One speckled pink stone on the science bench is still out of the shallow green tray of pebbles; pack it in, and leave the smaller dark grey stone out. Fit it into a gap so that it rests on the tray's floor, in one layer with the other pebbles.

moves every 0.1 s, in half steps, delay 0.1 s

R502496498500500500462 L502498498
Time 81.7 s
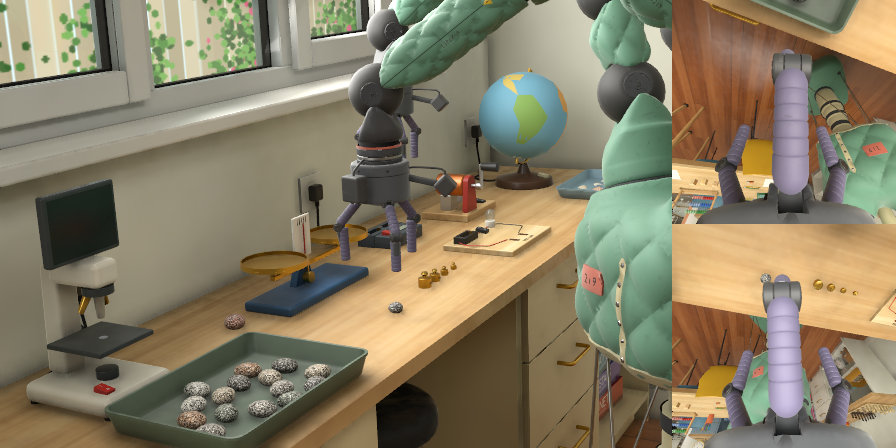C514 R520588733500600500477500597102e592479747 L509601612500600500477500597102e584496602

R491500495500502500500
R471506490500504502500
R438516481501510504500
R405526472501516506500
R378532464503522509500
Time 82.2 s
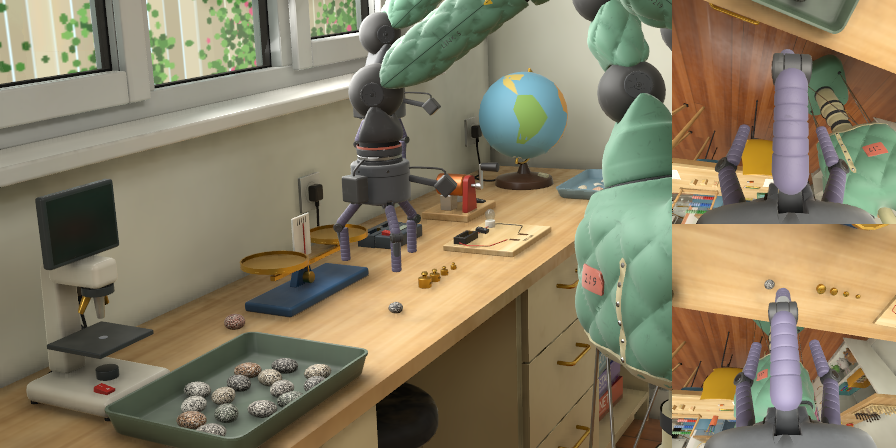C514 R514589731499600500480500598067e589480746 L509601612500600500477500597102e584496602

R365536459503528509500
R361538459502532510500
R359538459502536512500
R359538459502536514500
R359540459504538515500
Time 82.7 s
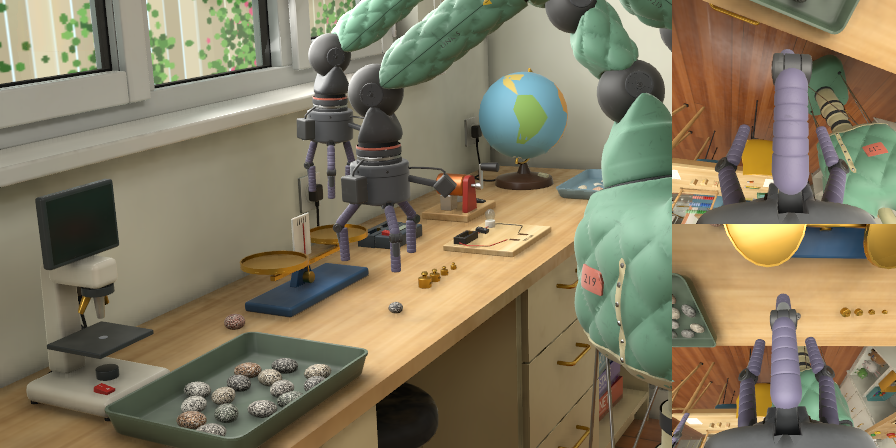C514 R487597723494600502500498600064e568492740 L509602612500600500477500597102e584496602

R359542457504538515500
R359544457504538515500
R365554459502534512500
R374570463502532512500
R392592468502526510500
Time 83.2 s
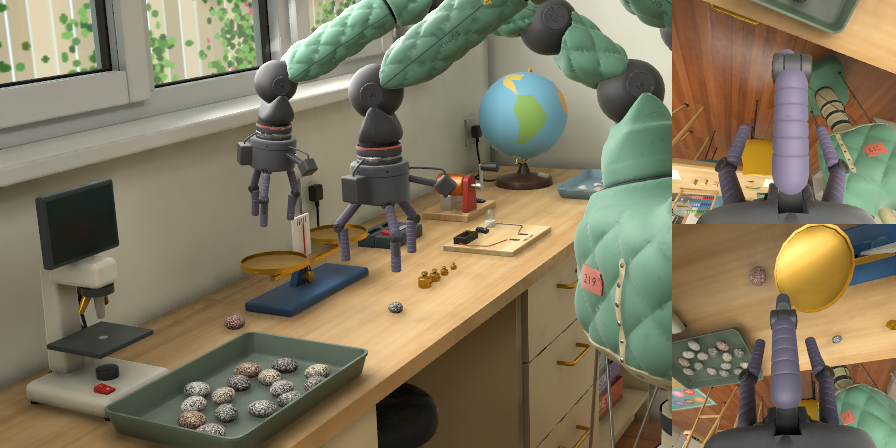C514 R459607715488599507525497597064e548511729 L509602612500600500477500597102e585496602

R411612475502522510500
R438628481
R461638490501508506500
R481628495 L504496501
R492606499
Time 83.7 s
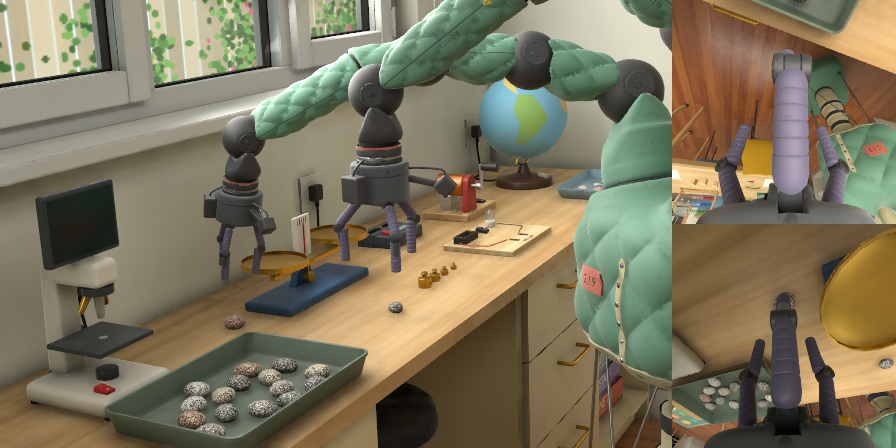C514 R444630710485598509536497593064e536538719 L509602612500600500477500597102e585496602

R498570500
R502536500
hold
R504502501
R504498501500500500500
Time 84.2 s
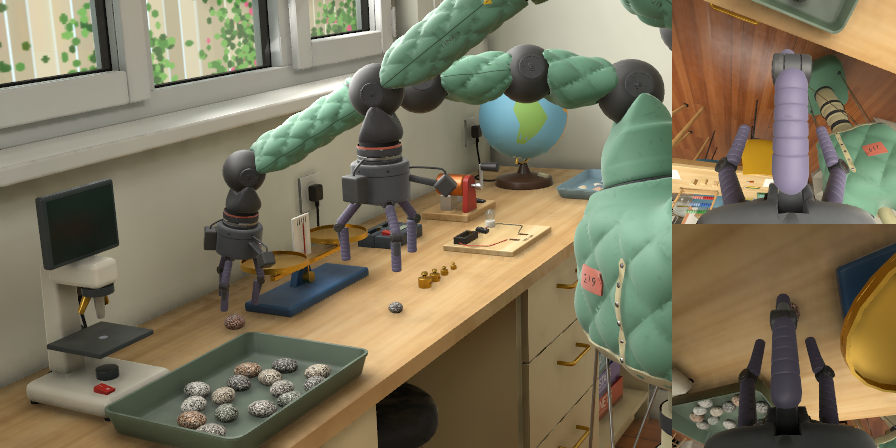C514 R443642710484598510537497593064e534550718 L509601612500600500477500597102e585496602

hold
hold
R502506500
R500518502
R499534504
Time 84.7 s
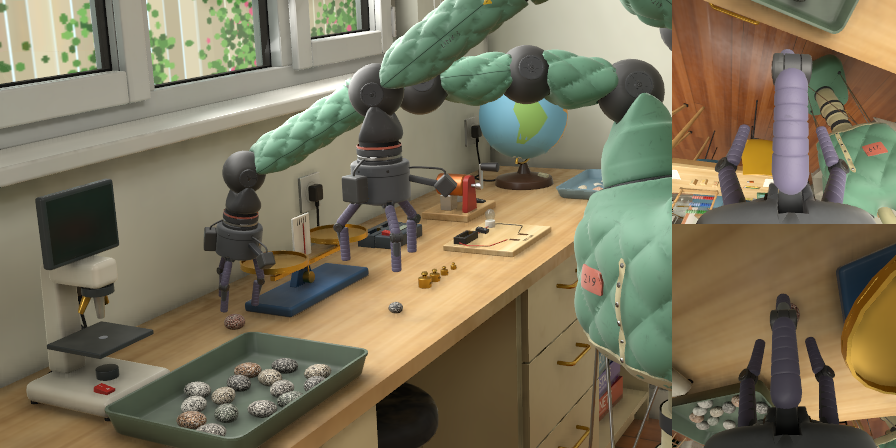C514 R443643710484598509537497593064e534550718 L509601612500600500477500597102e585496602

R499542504
R502540502
R504532501
R504518501
hold
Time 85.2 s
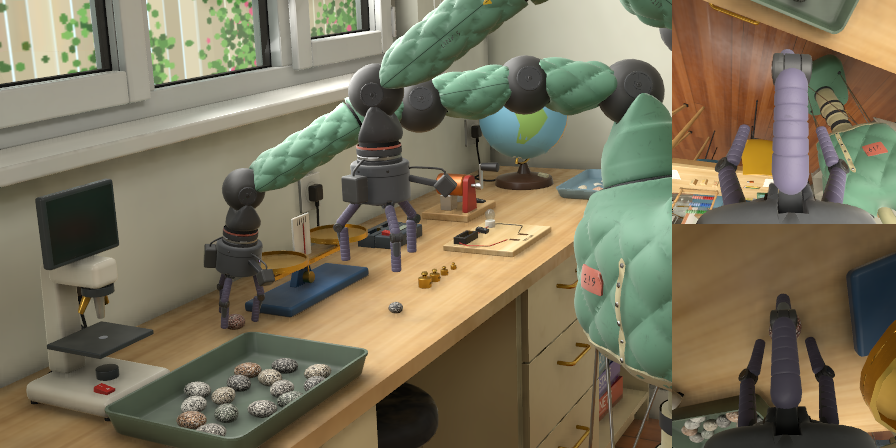C514 R442651711484598509537497593064e533558717 L509601612500600500477500597102e585496602

hold
R504498499500500500460
hold
hold
hold
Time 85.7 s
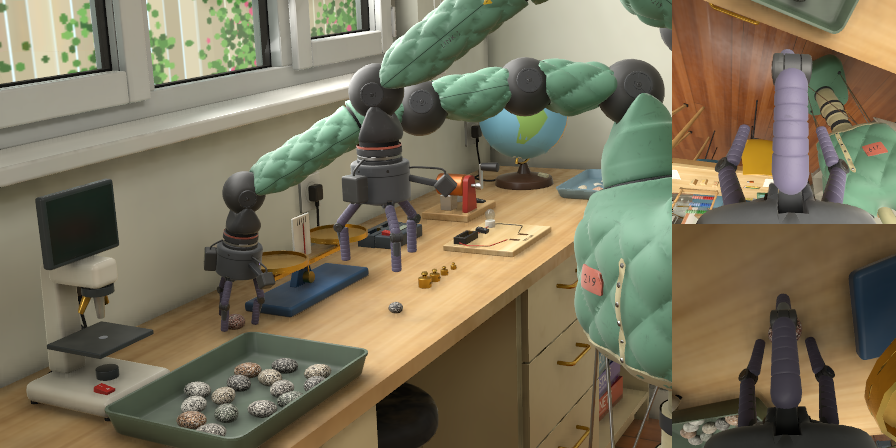C514 R442652711484598509537497593064e533560717 L509601612500600500477500597102e585496602

hold
hold
hold
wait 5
R508494499
R508492499
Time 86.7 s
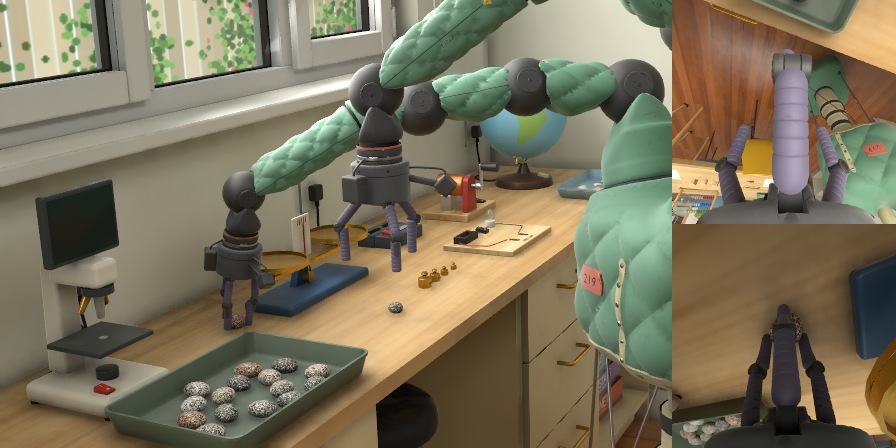C514 R442652711484598510537497593040e533560716 L509601612500600500477500597102e585496602

hold
hold
hold
hold
R504476499
R505452495
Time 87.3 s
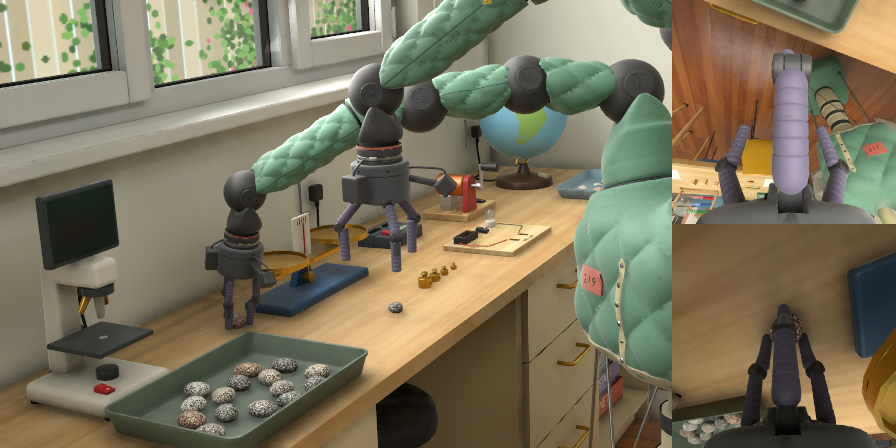C514 R443652711484598509537497593040e533558717 L509601612500600500477500597102e585496602

R509420479498508502500
R514400458496516501500
R520400432494528501500
R524414410492536501500
R527440399490544500500
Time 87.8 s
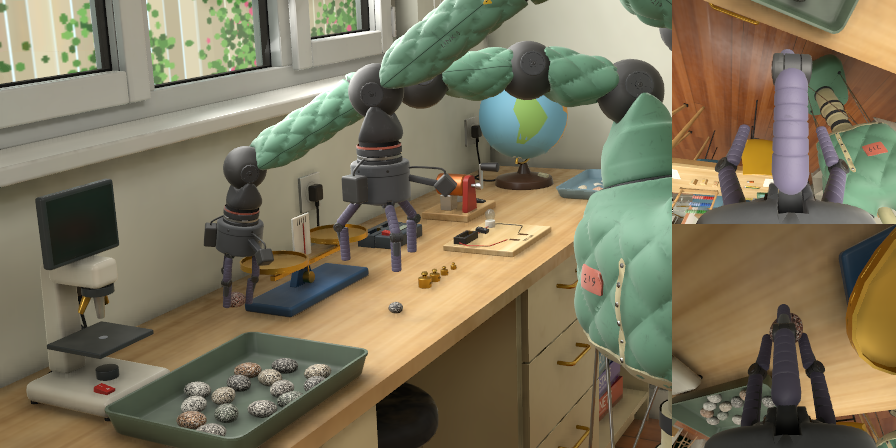C514 R444638706483598509543499590040e534546716 L509601612500600500477500597102e585496602

R526460395490546502500
R526476395490546502500
R528488395490546502500
R528496391489546504500
R529502387489546504500
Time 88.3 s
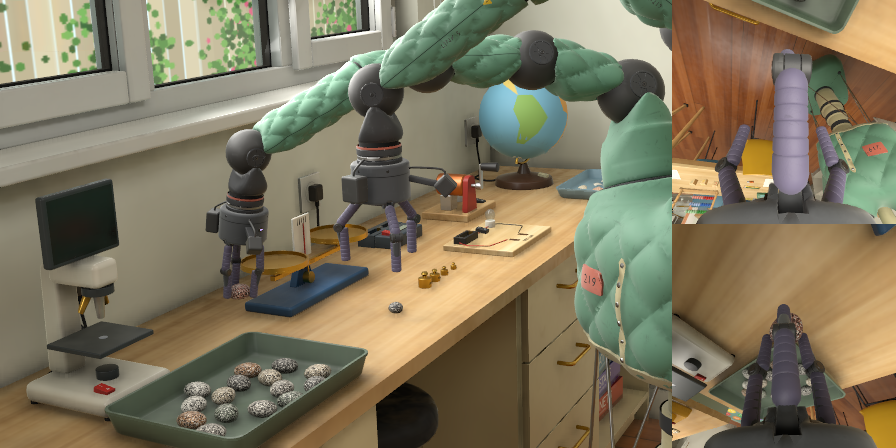C514 R448630685485599507568505573040e536540707 L509601612500600500477500597102e585496602

R530514381489544504500
R530526383491538503500
R524538405494526501500
R518542436
R511530467
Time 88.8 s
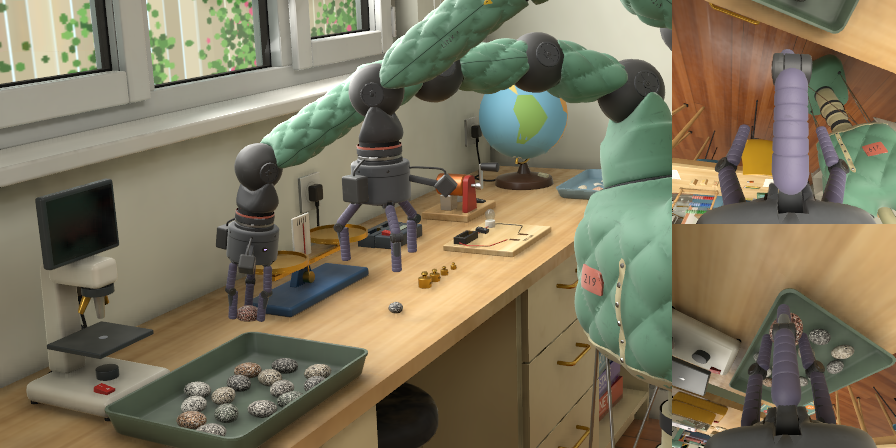C514 R454634663485599505586511550040e538544695 L509601612500600500477500597102e585496602

hold
hold
hold
R504498501
hold
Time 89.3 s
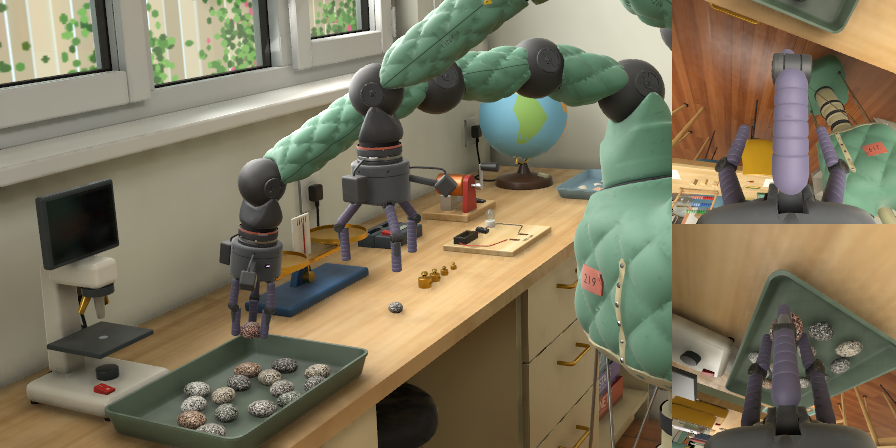C514 R455638659485599505587511548040e538547692 L509601612500600500477500597102e585496602

R502506500
R500522502500502500500
R500540502
R500552502
R502552502500500502500
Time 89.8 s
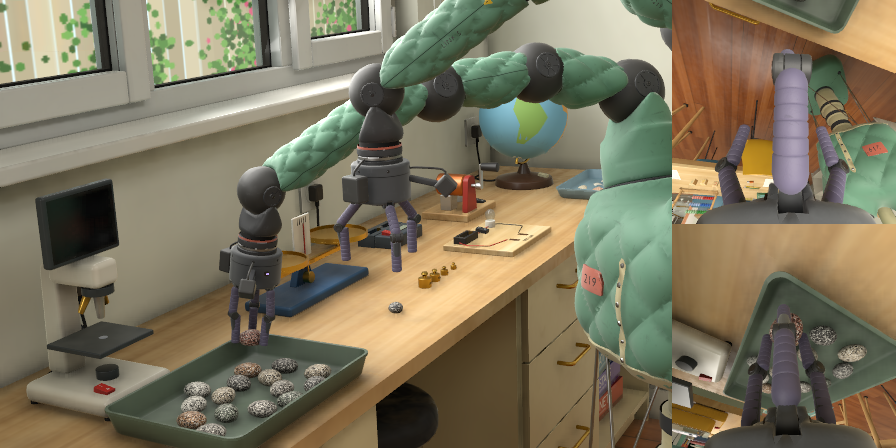C514 R454643659485599505587511548040e538550691 L509601612500600500477500597102e585496602

R502542502
R504526501
R504514501
hold
hold
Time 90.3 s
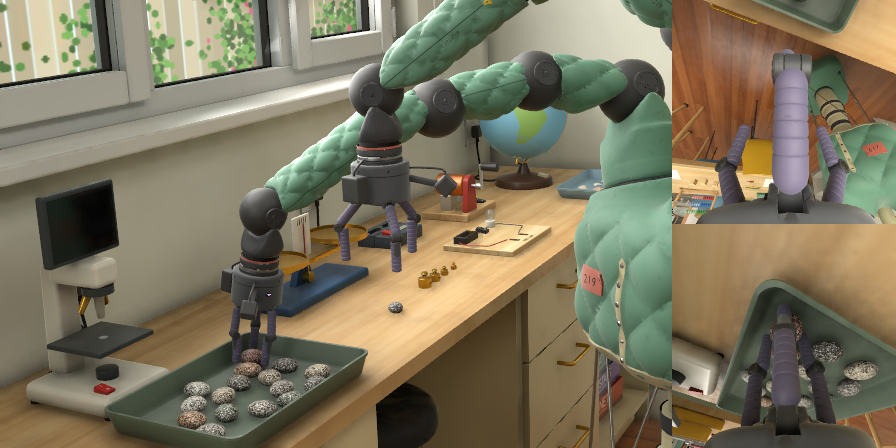C514 R454650659484599505587511548040e538557690 L509601612500600500477500597102e585496602

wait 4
R504498503
hold
hold
R504498503500500500510
R504498503500500500509
hold
hold
hold
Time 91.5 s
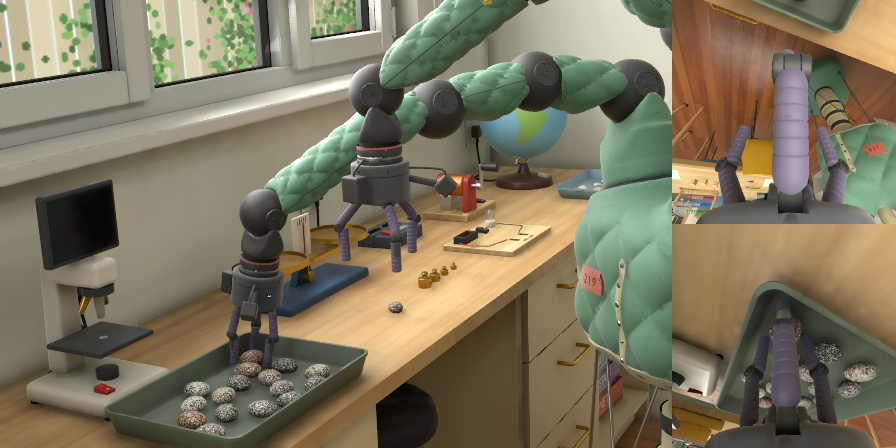C514 R454651659484599505587511548050e538557690 L509602612500600500477500597102e585496602

hold
R502486500
R502472500
R502446500
R504416501
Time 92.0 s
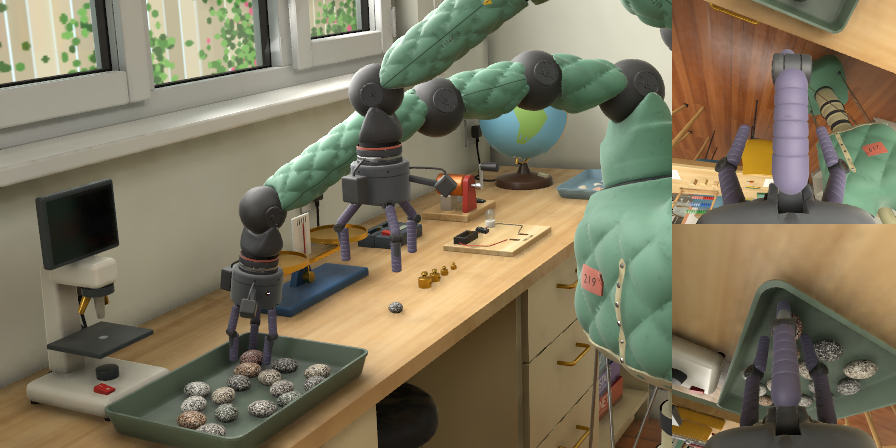C514 R454649659484599505587511548049e538557690 L509601612500600500477500597102e585496602

R504392503500500500540
R504376503500500500540
R504380503500500500540
R504400501500500500540
R504430501500500498540
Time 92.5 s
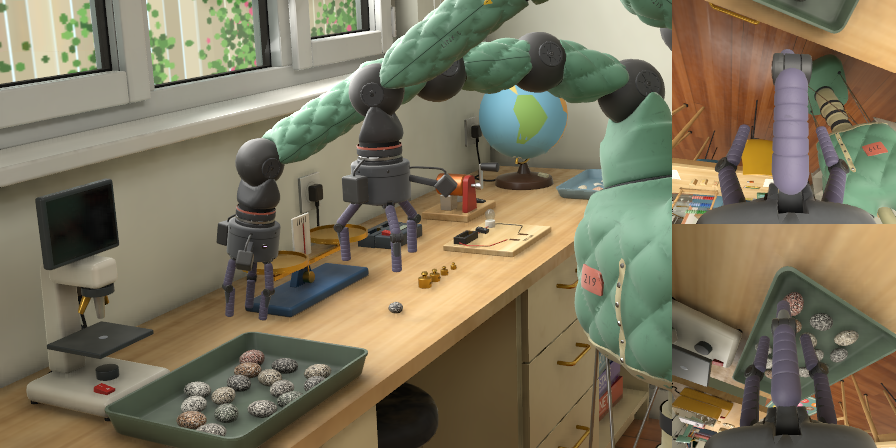C514 R454628659484599505587512548050e539542693 L509601612500600500477500597102e585496602

R504460503500500498536
hold
hold
hold
hold
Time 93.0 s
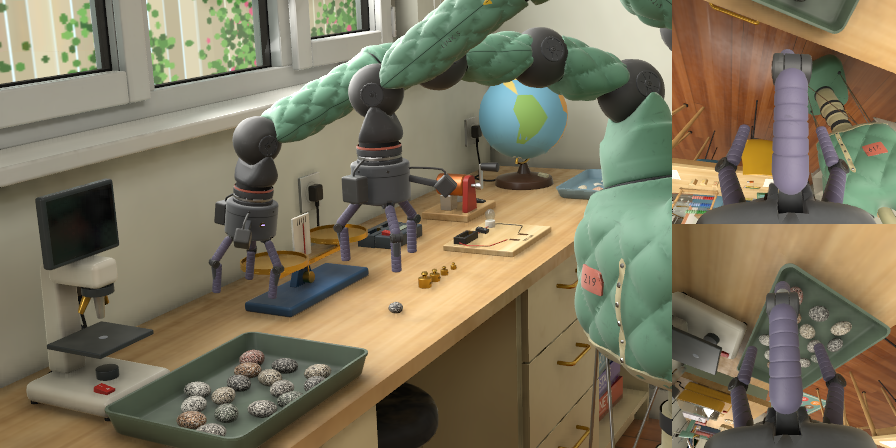C514 R454622659485599505587511548090e540537693 L509602612500600500477500597102e585496602

L502496500
hold
hold
hold
hold
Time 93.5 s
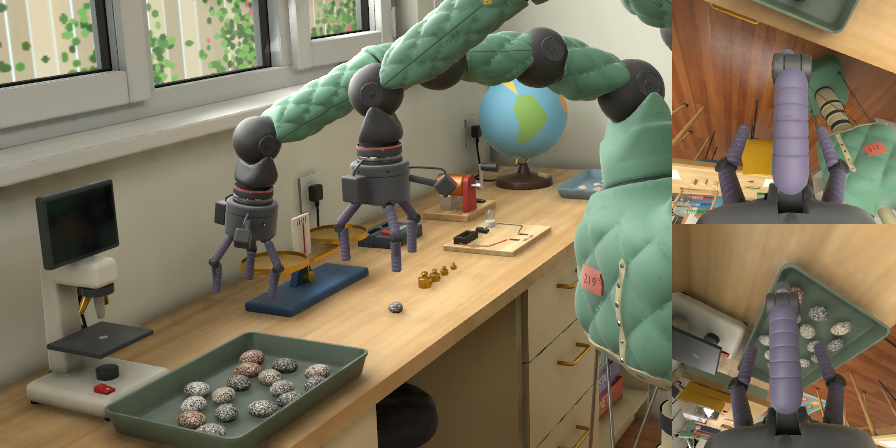C514 R454622659485599505587511548090e540537693 L509601612500600500477500597102e585496602

hold
hold
hold
hold
hold
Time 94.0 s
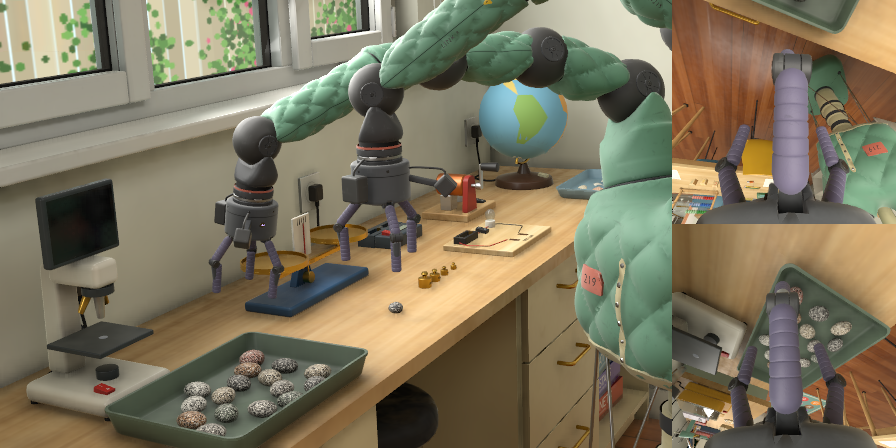C514 R454622659485599505587511548090e540537693 L509601612500600500477500597102e585496602

done
